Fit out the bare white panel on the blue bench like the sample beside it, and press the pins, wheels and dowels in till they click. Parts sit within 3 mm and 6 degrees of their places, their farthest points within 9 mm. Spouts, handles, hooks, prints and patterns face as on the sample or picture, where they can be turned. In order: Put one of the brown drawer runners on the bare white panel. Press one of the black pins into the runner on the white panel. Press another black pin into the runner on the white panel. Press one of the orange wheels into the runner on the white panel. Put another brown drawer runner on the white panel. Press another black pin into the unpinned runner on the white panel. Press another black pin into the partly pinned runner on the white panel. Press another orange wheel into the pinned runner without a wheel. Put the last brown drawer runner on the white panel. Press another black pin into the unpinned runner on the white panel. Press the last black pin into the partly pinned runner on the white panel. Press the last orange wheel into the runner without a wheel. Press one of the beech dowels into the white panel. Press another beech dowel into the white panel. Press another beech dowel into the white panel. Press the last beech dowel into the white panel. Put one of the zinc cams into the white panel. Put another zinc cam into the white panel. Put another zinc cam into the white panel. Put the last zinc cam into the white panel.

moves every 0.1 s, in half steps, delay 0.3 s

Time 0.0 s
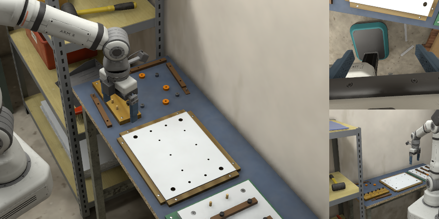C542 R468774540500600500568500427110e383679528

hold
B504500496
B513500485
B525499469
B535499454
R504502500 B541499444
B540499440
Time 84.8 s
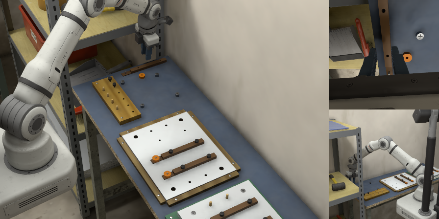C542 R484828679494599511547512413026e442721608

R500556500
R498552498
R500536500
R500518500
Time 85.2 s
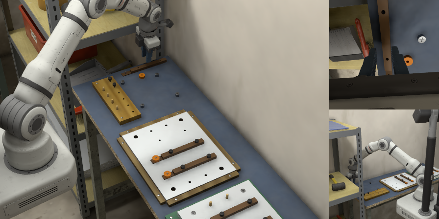C542 R484833679493599512548514413026e443724609

hold
hold
R500498500500500500474
hold
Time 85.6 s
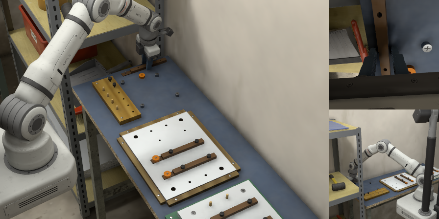C542 R484841679493599512548514413026e444728611

hold
R500498498
hold
hold
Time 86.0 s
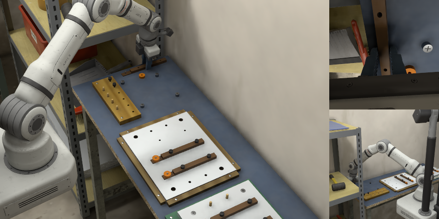C542 R484841679493599512548514413019e444728611

hold
R500482500
R500464498
R503440482
R508432458
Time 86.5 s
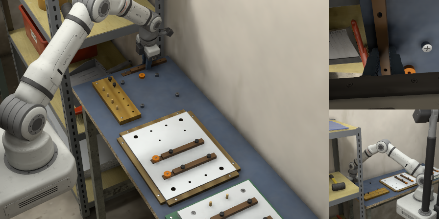C542 R484841679493599512548514413017e444728611

R516446419
R523472387
R526492367
R528496361
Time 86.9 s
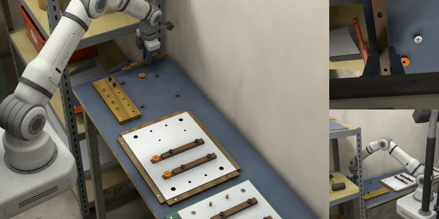C542 R485831676493599512548514413017e443720606

R527498359
R529500356
R529500358
R527500359
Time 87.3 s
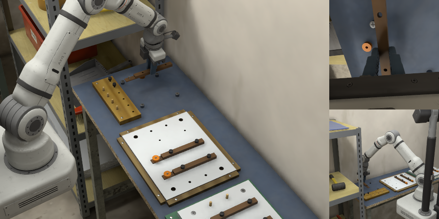C542 R489827651493599512548514413017e444709592

R527498359
R527500359498502500500
R529502358
R530506360
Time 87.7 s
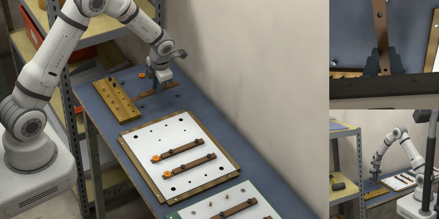C542 R495827622493599512548514413017e447702578

R526516373
R523526393
R515530429
R508524464
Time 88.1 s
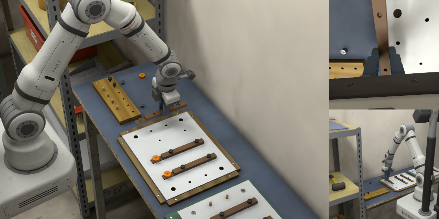C542 R500828593493599512547514413017e450698564

R503514488
hold
hold
hold
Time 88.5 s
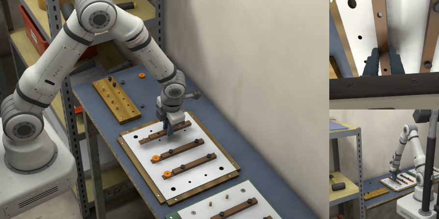C542 R503833577493599512547514413017e455700557

R502502502
R504508504
R504512502
R502514500
R500512500
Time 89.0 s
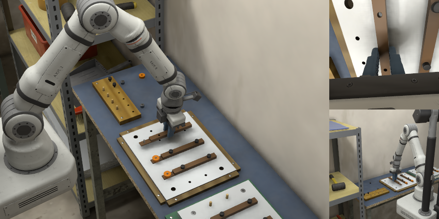C542 R504834577493599511547513413017e455700557

R500508500
R500504500
hold
hold
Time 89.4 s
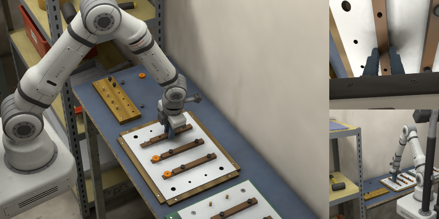C542 R504837577493599511547513413017e457702557

hold
R500500500500500500510
R500500500500500500509
hold
hold
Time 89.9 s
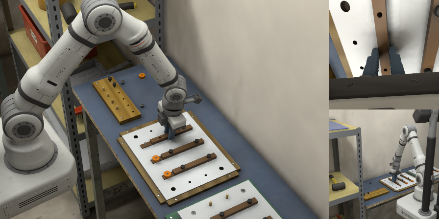C542 R504837577493599512547513413017e458702557

R498492500
R498480500
R494464506
R485450519500500498500
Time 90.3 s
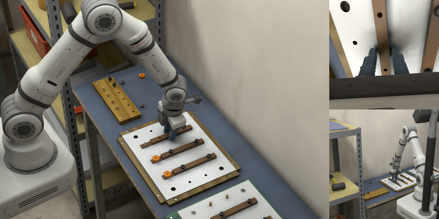C542 R505837577493599511547513413026e458702557

R468452544498500498500
R445466571496500498500
R428486593496500498500
R421496604496500498500
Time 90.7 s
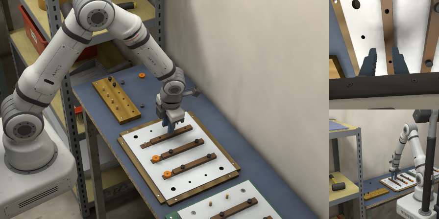C542 R503830580494599511547513413026e453698557

R417498606494500496500
R417498608
R417500608496500498500
R417502608496500498500
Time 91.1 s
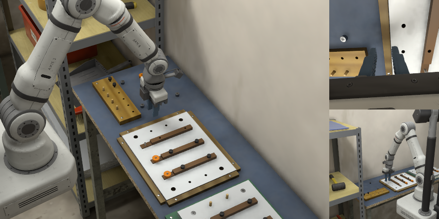C542 R488827599496600508547509412026e443694565

R417502608494500498500
R415500610496500498500
R423500602496500498500
R432504589496500498500
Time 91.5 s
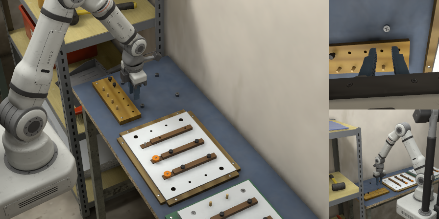C542 R472827621498600504548504412026e434694577

R449506566
R472506539
R489502515500500500500
R498500504
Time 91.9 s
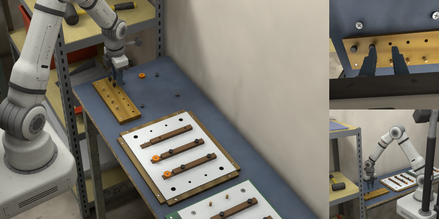C542 R457827640500600500548500412026e426697588

hold
R500500500
hold
hold
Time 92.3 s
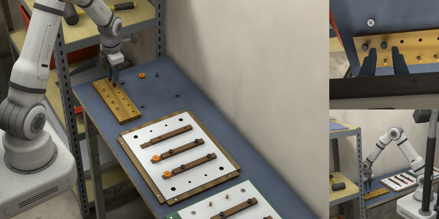C542 R454828644500600500548500412026e424698592

R500506500
R500514500
R500526500
R500532500
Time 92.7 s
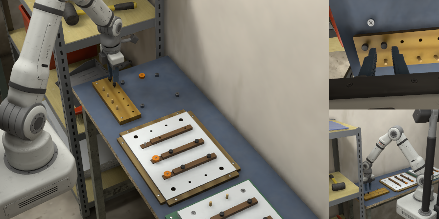C542 R454828644500600500548500412026e424698592

R500530500
R500520500
hold
R500502500
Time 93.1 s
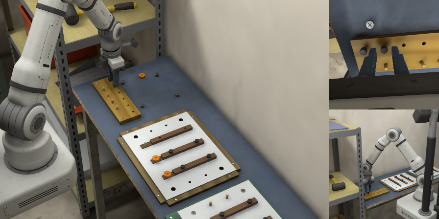C542 R454833644500600500548500412026e426700594

hold
R500500500500500500474
hold
hold
hold
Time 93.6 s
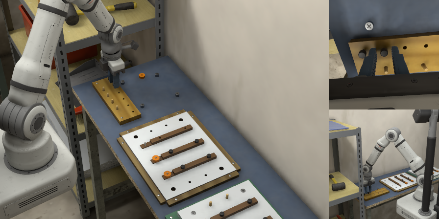C542 R454835644500600500548500412026e427702596

hold
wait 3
R500486500
R502468498
R507448486
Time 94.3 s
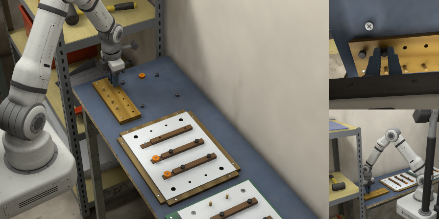C542 R454835644500600500548500412012e427702596

R517440469
R535452440
R554472413
R565490393500500500500
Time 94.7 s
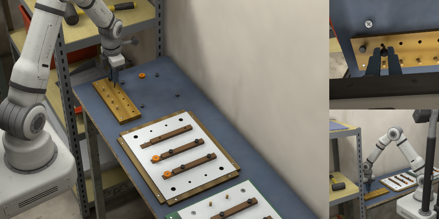C542 R455828642500600500548500412012e425699592

R571496387
R571500383
R571500383
R571500383
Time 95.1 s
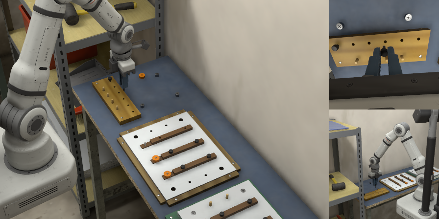C542 R466823624500600501548501412012e427693580

R571500383
R573502382
R571504385
R563510397
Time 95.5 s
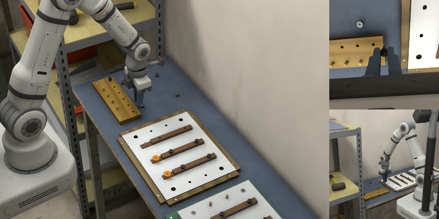C542 R480822601500600501548501412012e433690569

R552514413
R535514444
R519510471
R506506492
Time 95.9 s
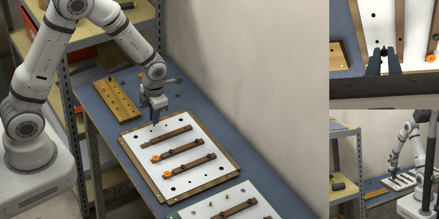C542 R493824579500600501548501412012e440691559

hold
hold
R500500500
hold
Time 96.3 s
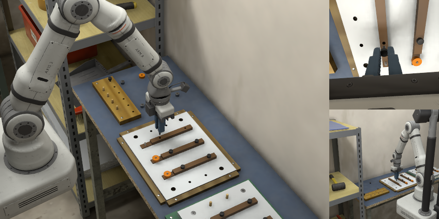C542 R497825573500600500548500412012e444692556

R500506500
R500514500
R500522502
R502522500
R500522500
R500518500
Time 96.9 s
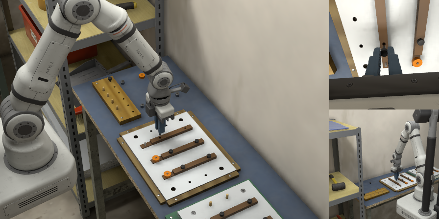C542 R497827573500600500548500412012e445693556

R498518500
R500518500
R500520500
R500516500
